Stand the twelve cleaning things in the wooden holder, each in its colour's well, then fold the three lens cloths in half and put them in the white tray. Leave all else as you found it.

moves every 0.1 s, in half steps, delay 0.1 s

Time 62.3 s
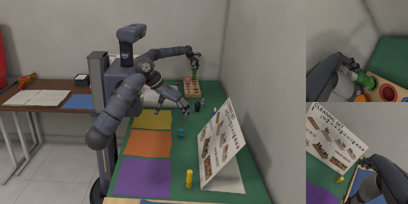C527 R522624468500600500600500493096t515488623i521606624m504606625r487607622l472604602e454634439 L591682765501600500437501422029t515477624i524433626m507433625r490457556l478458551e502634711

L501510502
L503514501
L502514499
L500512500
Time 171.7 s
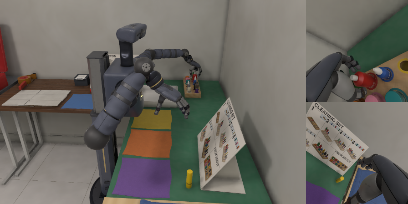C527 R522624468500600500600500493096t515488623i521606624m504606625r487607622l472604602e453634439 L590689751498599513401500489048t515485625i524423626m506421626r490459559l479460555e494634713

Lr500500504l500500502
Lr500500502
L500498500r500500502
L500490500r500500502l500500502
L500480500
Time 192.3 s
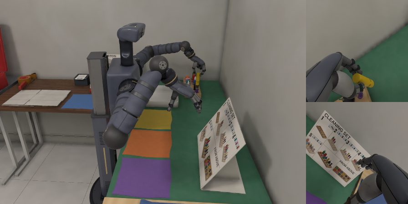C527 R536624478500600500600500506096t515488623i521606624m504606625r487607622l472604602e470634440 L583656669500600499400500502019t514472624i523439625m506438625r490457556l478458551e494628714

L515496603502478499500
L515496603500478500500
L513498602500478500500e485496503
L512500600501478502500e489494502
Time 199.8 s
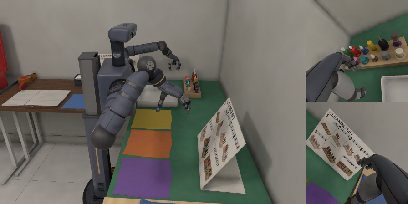C527 R521624477500600500600500506096t515488623i521606624m504606625r487607622l472604602e455634439 L540666724500600500409500459047t514484625i524423625m506423625r490460566l479460559e438631715

B436500500
B437500500
L500500500 B441500500
B447500500
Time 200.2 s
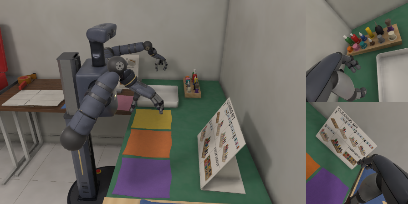C527 R493624475500600500600500506096t515488623i521606624m504606625r487607622l472604602e428634438 L513666723500600500409500459047t514484625i524423625m506423625r490460566l479460559e411631714

B456500500
B467500500
B479500500
hold
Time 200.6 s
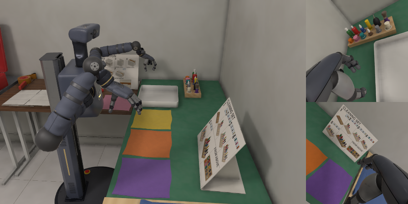C527 R475624474500600500600500506096t515488623i521606624m504606625r487607622l472604602e409634437 L494666722500600500409500459047t514484625i524423625m506423625r490460566l479460559e392631712

hold
hold
hold
hold
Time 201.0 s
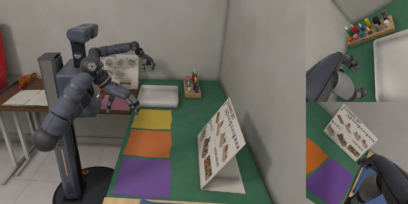C527 R473624474500600500600500506096t515488623i521606624m504606625r487607622l472604602e406634436 L492666721500600500409500459047t514484625i524423625m506423625r490460566l479460559e390631712

hold
hold
hold
hold
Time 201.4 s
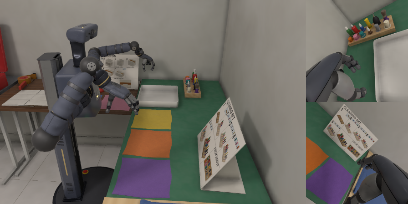C527 R472624474500600500600500506096t515488623i521606624m504606625r487607622l472604602e407634436 L491666721500600500409500459047t514484625i524423625m506423625r490460566l479460559e390631712

hold
hold
Rr500498500
Ri501500500m501500500r500475500l501490505
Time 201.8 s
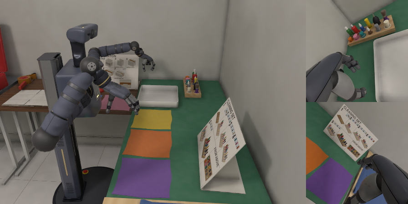C527 R472624474500600500600500506096t515488623i521606624m504606625r487607622l472604602e407634436 L491666722500600500409500459047t514484625i524423625m506423625r490460566l479460559e390631712

Ri502500500m502500500r501445484l504460505
Ri502500500r502441459l507438483
Rr502463446l506449456
Rr501488463l503477457
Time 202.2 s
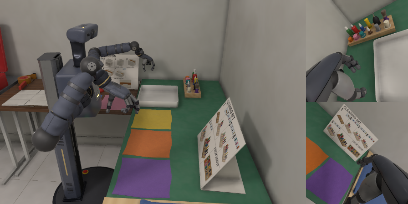C527 R472624474500600500600500506096t515488623i523605624m506606625r489544593l477549598e407634436 L491666722500600500409500459047t514484625i524423625m506423625r490460566l479460559e390631712

Rr501499485l500498474
Rr500501497l500500494
R501502502t500505501i500492501m500495500r500500498l500500496 L501500497t501504500i499495500m500495500
R508506509t500512501i500485501m500488500 L501500490500502500500t501506500i499493500m500493500
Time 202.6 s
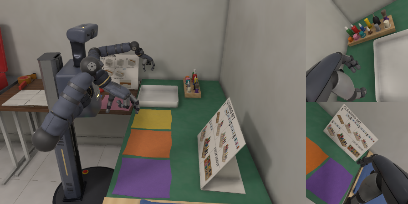C527 R472624474500600500600500506096t515488623i523605624m506606625r490540567l478538562e407634436 L491666721500600500409500459047t515484625i524422625m506422625r490460566l479460559e390631712

R517514518t500512501i501486501m500488500 L502502482500504500500i500494500
R525520527t500513500i501489500m500488500 L504504473497504499500
R529526533503502501500t500511500i500496500m500489500 L506504465497506499500
R538532542t500506500i500496500m500495500 L504506456497508499500
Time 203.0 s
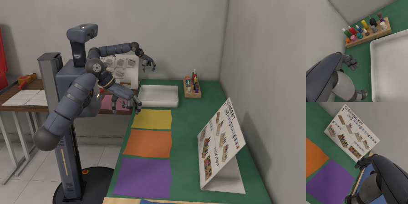C527 R476628478500600500600500506071t515503624i524588626m506591625r490540566l478539560e408633436 L492667717500600499408500462059t515490625i524416625m506416625r490460566l479460559e390631712

R545538549503502501500t500504500i500497500m501495500 L506506451499508498500
R550544558504502499500t500508500i500496500r500500499l501501499 L507506442497508499500
R555548562503504498500t500501500i500501500m500499500r501500500l501500500 L507508435497510499500
R557548563t500509500i500496500m500495500r500500499l501500499 L507508431497512499500
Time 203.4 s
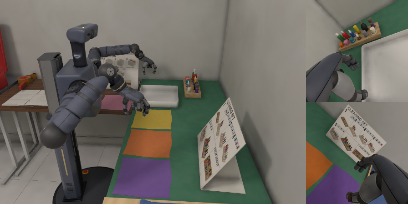C527 R486636490499600503600501504058t515512624i524584626m507585625r490540565l479539559e415630436 L494668705501600498405500468059t515490625i524416625m506416625r490460566l479460559e391631713

R557548563503502501500t500497500i500500499m500499500r500500501l500500501 L509508427496512498500
R555548564504502499500i500500499 L511508426494512499500
R553550565504502499500i500502500m500502500 L509510424496514501500
R547548570503502498500 L508508425497514499500
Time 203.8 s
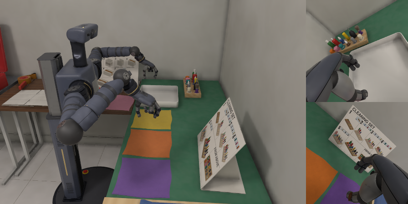C527 R498647504500600505600500502058t515510624i524584625m507583625r490540566l479539560e429628438 L496670690501600495403500476059t515490625i524416625m506416625r490460566l479460559e394631713

R542548573503504498500e576494524 L508508425496512498500
R532546577 L509510424496512498500
R525544582503502498500 L509510424494512499500
R516546585504504499500 L509508424494512499500
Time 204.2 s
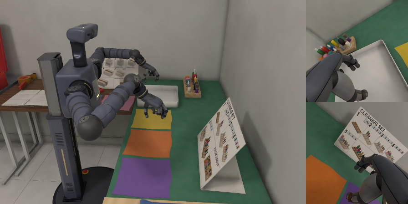C527 R506657520500600506600500500060t515509624i524585625m506584625r490540566l479539560e446627444 L498672673502600493401501486059t515490625i524416625m506416625r490460566l479460559e401631714

R507544587504504499500 L509508427496512498500
R498540588503502498500 L508510425497514499500
R492538589503502498500 L508510425497514499500
R488538590503504498500 L509508424496512498500
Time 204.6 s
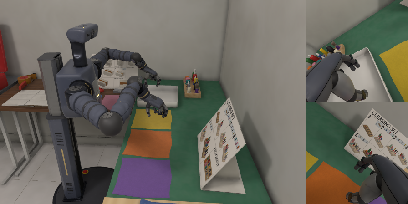C527 R507666539501600509600499498060t515509624i524584625m506584625r490540566l479539560e464629454 L500674657502599490400501495059t515490625i524416625m506416625r490460566l479460559e411632714

R488536590503504498500 L509510424496512498500
R485536589e569510582 L507518428494514499500e555500489
R485538589502502499500 L506530436494512499500e545500489
R487536588503504498500 L504544449497508499500
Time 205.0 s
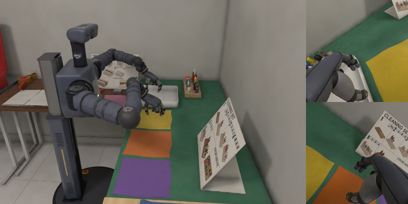C527 R504674559502599511600498496060t515509624i524584625m506584625r490540566l479539560e479632471 L502677641502599487400502505059t515490625i524416625m506416625r490460566l479460559e424633712

R486540587504504499500 L501558461
R487550578 L501562476
R487560564502502499500 L499560484
R488566544 L498552487
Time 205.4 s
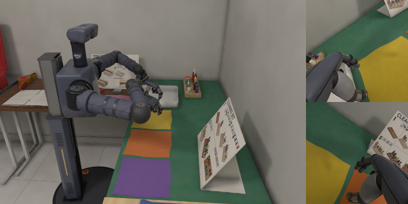C527 R501684576503599513600498493060t515509624i524584625m506584625r490540566l479539560e490637490 L502689633501599486400502507059t515490625i524416625m506416625r490460566l479460559e431637710

R490564528502500499500 L498544489
R494556516 L499536491
R495546511 L498528494
R496532508 L499522496
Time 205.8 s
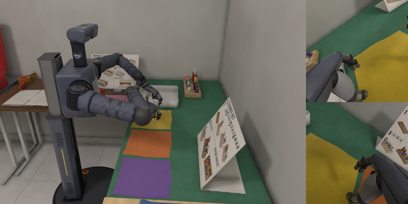C527 R499697582504599514600497493060t515509624i524584625m506584625r490540566l479539560e491645499 L502699631501599486400502507059t515490625i524416625m506416625r490460566l479460559e434641708

R496520505 L501516497
R498512501
R500504500
hold
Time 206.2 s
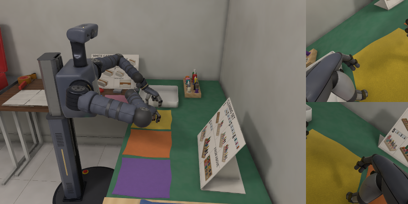C527 R499701583504599514600497493060t515509624i524584625m506584625r490540566l479539560e491648500 L502701631501599486400502507059t515490625i524416625m506416625r490460566l479460559e434642708

hold
R500510500 L500510500
R500522500 L500522500
R500530500 L500530500e505506497
R502530499 L500530500502498499500e506504498
